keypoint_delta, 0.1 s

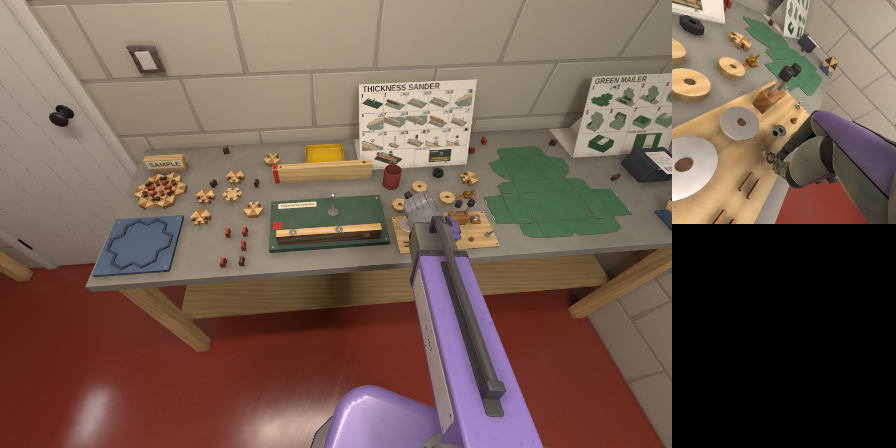R 314 790 538, 0 100 0, 97 0 23, 0, tips 15 41 122, 17 54 120, 6 36 83, -8 28 67, -17 31 58. Base. Camera 829, 0 80 60, 100 0 0

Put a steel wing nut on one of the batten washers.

R480465502501500498500500502t503524489i503482492m500498497r500500498l500500499 B500500500
